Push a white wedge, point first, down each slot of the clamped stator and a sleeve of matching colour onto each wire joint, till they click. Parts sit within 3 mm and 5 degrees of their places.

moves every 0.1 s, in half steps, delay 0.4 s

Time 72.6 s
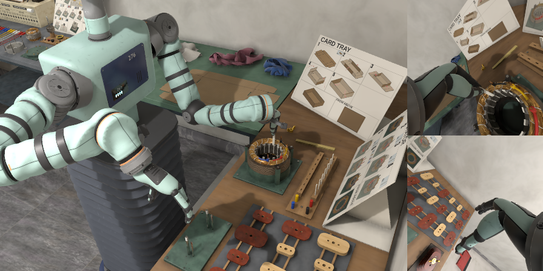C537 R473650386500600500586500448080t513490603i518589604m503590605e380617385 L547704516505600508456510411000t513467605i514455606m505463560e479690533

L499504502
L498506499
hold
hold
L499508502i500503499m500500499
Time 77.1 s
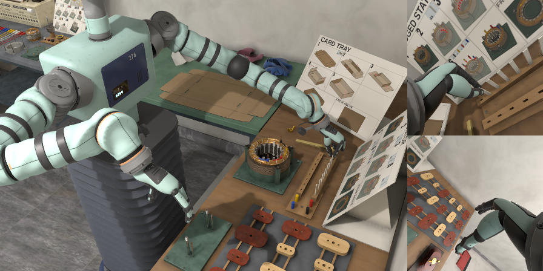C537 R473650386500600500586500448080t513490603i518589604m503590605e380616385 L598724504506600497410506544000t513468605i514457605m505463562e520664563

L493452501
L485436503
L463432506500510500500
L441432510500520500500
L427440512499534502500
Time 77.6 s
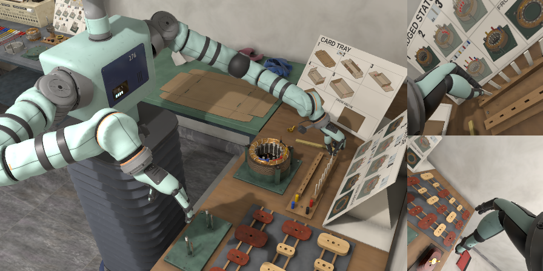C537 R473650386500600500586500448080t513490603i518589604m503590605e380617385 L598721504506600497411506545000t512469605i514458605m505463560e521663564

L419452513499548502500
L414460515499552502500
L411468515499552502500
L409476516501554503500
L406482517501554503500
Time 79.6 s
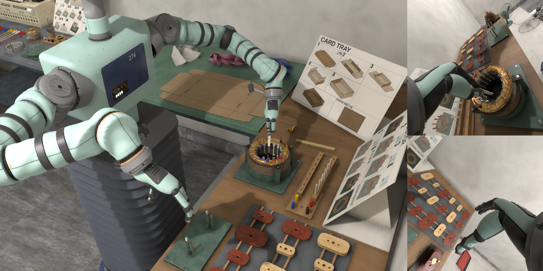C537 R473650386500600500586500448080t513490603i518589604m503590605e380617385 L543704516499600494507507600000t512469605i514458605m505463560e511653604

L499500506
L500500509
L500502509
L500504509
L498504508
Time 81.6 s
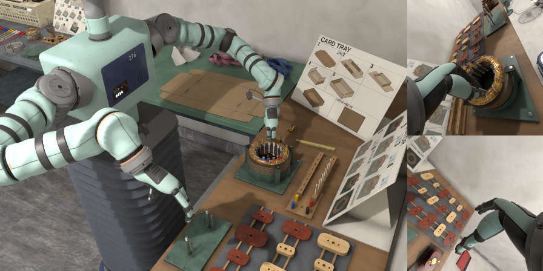C537 R473650386500600500586500448080t513490603i518589604m503590605e380617385 L544713518501600503500497600000t512471605i514456605m505463560e511655602

L560470479498468499500
L580484471496458498500
L584496467495452497500
L586504468496450495500
L586512468496450495500
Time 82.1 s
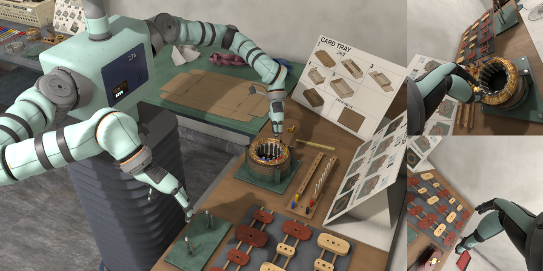C537 R473650386500600500586500448080t513490603i518589604m503590605e380617385 L550705515501600502489498599008t512475604i513447605m505463562e513652601

L584518467496450495500
L582524468496450495500
L578532470496450494500
L564536476498452495500
L549538483497454496500
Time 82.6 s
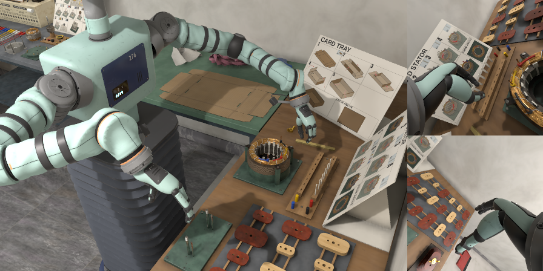C537 R473650386500600500586500448080t513490603i518589604m503590605e380617385 L574707506501600499446502584007t512475604i513447605m505463562e519655588

L531532489498462495500
L512524495498474495500
L502514501499486497500
hold
hold
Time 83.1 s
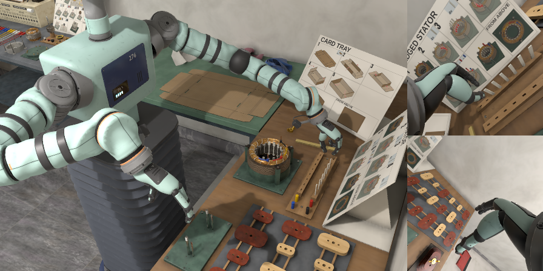C537 R473650386500600500586500448080t513490603i518589604m503590605e380617385 L593717499504600497415505552007t512475604i513447605m505463562e521661567

hold
L500508500t500498500i500502500
L500520500t500496500i500504500
L500518500
L499510502t500496500i500504500
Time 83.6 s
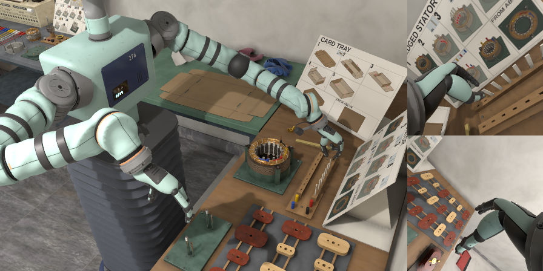C537 R473650386500600500586500448080t513490603i518589604m503590605e380617385 L594720499505600497411506545007t512475604i513447605m505463562e520663563

Lt500496500i500504500
Li500504500
Lt500496500i500505500
Lt500496500i500505500
Lt500496500
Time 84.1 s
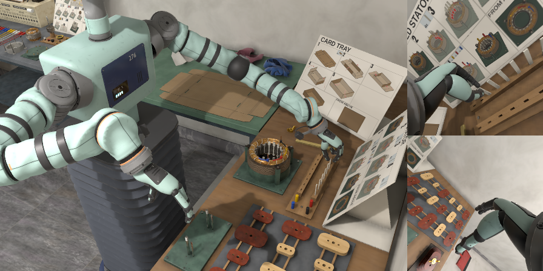C537 R473650386500600500586500448080t513490603i518589604m503590605e380617385 L594724498505600497411506545001t512471604i513451605m505463562e520664561

Lt500499500
L499486502t501498499i501503499m500500499
L496470503m500500498
L494452504t501495499i501505499
L486438506498500499500m500500498
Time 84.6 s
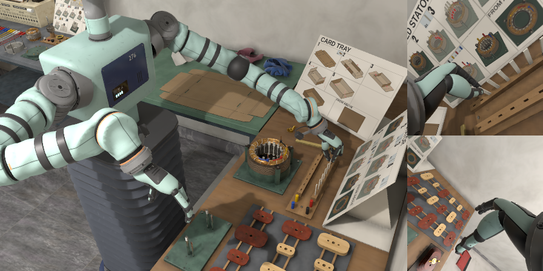C537 R473650386500600500586500448080t513490603i518589604m503590605e380617385 L594724498505600497411506545000t512467605i514455606m505463562e520664561

L464432513498506499500
L443434520500514500500
L429442524502524501500
L419452526501532503500
L416460529499534502500
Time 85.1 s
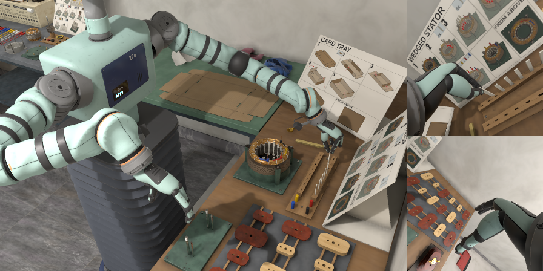C537 R473650386500600500586500448080t513490603i518589604m503590605e380617385 L592712499506600497411507545000t513468605i514457606m505463560e521662566

L413468530499536502500
L410476531501536503500
L408484531501534503500
L409494530501536503500
L411506529501536503500
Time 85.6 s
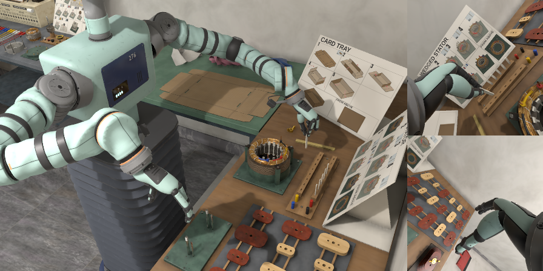C537 R473650386500600500586500448080t513490603i518589604m503590605e380617385 L571699506506600495426508566000t513468605i514457605m505463559e518658587

L425520524498536504500
L443530520498534504500
L467530512501526503500
L487526504500518500500
L495514502
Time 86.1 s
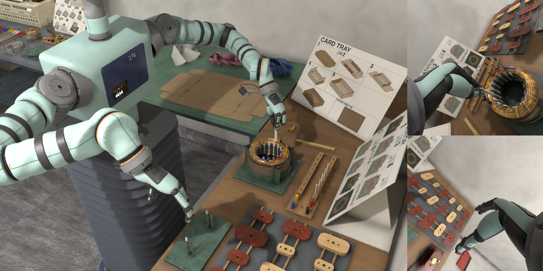C537 R473650386500600500586500448080t513490603i518589604m503590605e380617385 L547698514505600494452507587000t513468605i514457605m505463559e511652605

L497502501499502502500
hold
hold
L498496504502500501500
L500496504506496501500
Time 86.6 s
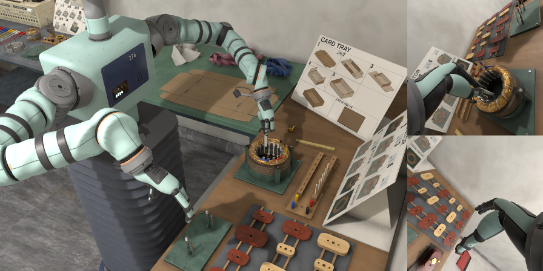C537 R473650386500600500586500448080t513490603i518589604m503590605e380617385 L540704516503600493468507594000t513468605i514457605m505463559e508652609

L499496506510492503500
L498498508
L497500510
L495502509
L495504509
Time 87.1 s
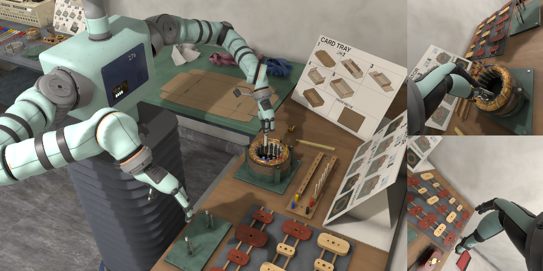C537 R473650386500600500586500448080t513490603i518589604m503590605e380617385 L540704516502600495467505594000t513468605i514457605m505463559e508651608

L496504507
L497504505
L499506502502500501500
L499506497
L499504497
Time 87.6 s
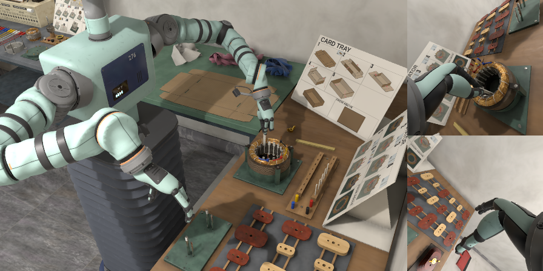C537 R473650386500600500586500448080t513490603i518589604m503590605e380617385 L540705518501600498464502593000t513468605i514457605m505463559e508650609

hold
hold
L497508501i500502499
L498520499t500498500i500501500
L500524500t500501500i500499500
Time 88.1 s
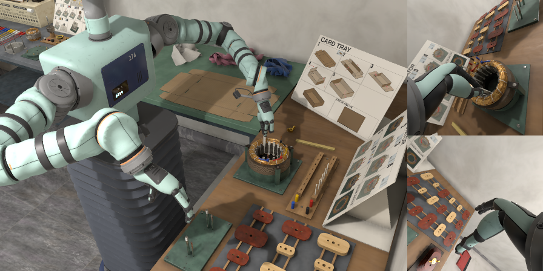C537 R473650386500600500586500448080t513490603i518589604m503590605e380617385 L540707518500600499464501593000t513468605i514457605m505463559e508651609

L499520502
L497510501t500501500i500498501
L497500501t500502500i499496501
L499486502t500504500i499494501
L503472499t501507499i499490500m500500501
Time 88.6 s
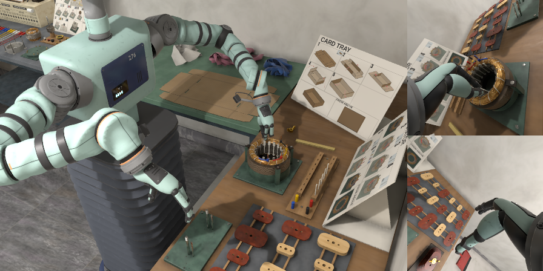C537 R473650386500600500586500448080t513490603i518589604m503590605e380617385 L540712518500600499464501593000t512469606i514457605m505463559e507654608

L518462491499494497500t500504499i499492499m500500502
L537460481498486499500
L561470468498478499500
L579484459499470497500i500499500m500500501
L585496456499468497500
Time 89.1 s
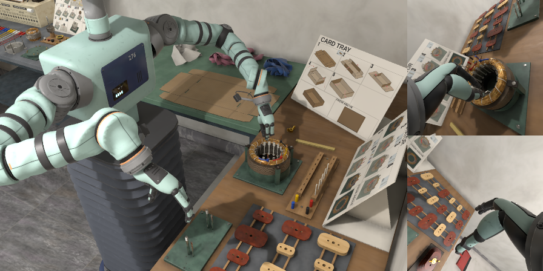C537 R473650386500600500586500448080t513490603i518589604m503590605e380617385 L541709518501600499464501593005t513474605i513450606m505463560e508653608

L587504457497468496500
L584512458497466496500
L584518460497466496500
L582524459497466496500
L577530459498466495500
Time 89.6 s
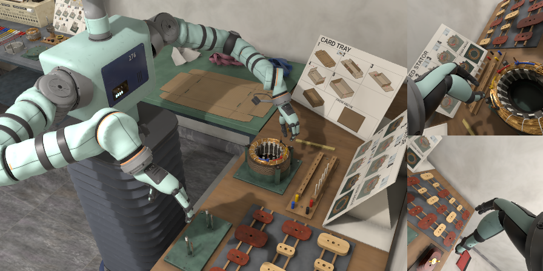C537 R473650386500600500586500448080t513490603i518589604m503590605e380617385 L561705507502600498442503582008t512475604i513447605m505463562e515656596

L566536467498466495500
L551538474500468496500
L530532486500476496500
L512526495500484496500
L503514499499490497500
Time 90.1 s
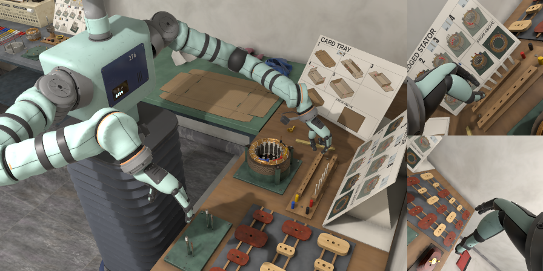C537 R473650386500600500586500448080t513490603i518589604m503590605e380617385 L582711497503600497421504562008t512475604i513447605m505463562e520662573

hold
hold
hold
L499508502t500495500i500504500
L500518500
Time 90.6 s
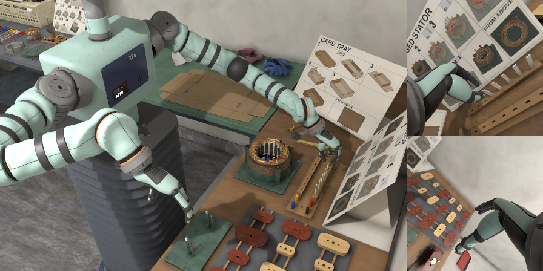C537 R473650386500600500586500448080t513490603i518589604m503590605e380617385 L590720493505600497411506544008t512475604i513447605m505463562e519665560

L500516500t500495500i500505500
L499510502t500495500i500505500
Lt500495500i500505500
Lt500495500i501505500
Lt500495500i501505500
L499498502t500498499i500503499
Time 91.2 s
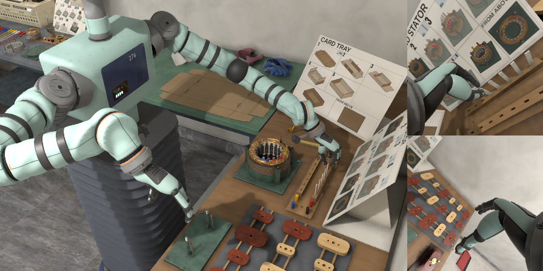C537 R473650386500600500586500448080t513490603i518589604m503590605e380617385 L590723492506600497411506544002t513471605i513450605m505463562e519666559

Lm500500498
L497496501
L497484501i500500499m500500498
L498470504t501496499
L494450504
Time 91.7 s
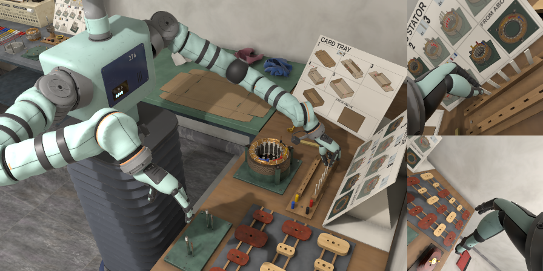C537 R473650386500600500586500448080t513490603i518589604m503590605e380617385 L590724492506600497411506544000t512467605i514455606m505463562e519666558

L486432506
L466420510500504500500
L445418515500508500500
L430426518500512500500
L419436522499516502500e497484563
